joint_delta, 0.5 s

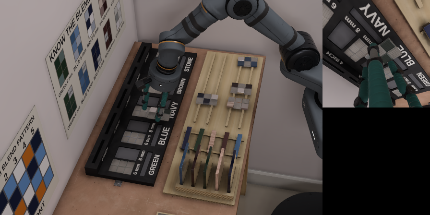R joints 42 -46 35 97 -19 40 105, 634 -103 71, 23 -7 -97, -94 25 -24, 57. Torso joints 747. Base. Camera 562 1156 1309, 3 -71 -70, -100 2 -6

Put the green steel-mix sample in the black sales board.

R331601618266456640521497 B500500500
